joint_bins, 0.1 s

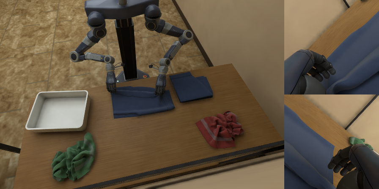R joints 76 48 -120 126 -14 -72 72, 440 -175 46, 36 -3 -93, 93 -9 36, 44, tips 15 17 124, 21 76 125, 4 76 125, -12 77 121, -28 79 109. L joints 64 68 -107 105 25 -30 47, 534 154 47, 32 -15 -93, -85 39 -36, 43, tips 15 -18 124, 21 -76 125, 4 -76 125, -13 -77 121, -28 -79 109. Torso joints 530. Base. Camera 1128 -76 1079, -50 9 -86, 20 98 -1

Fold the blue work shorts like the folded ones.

119 126 142 128 140 119 121 227 128 121 128 128 135 128 128 135 128 128 134 127 128 133 126 121 136 130 128 139 119 129 220 128 135 128 128 122 128 128 124 128 129 126 128 127 123 126 128 128 128 128
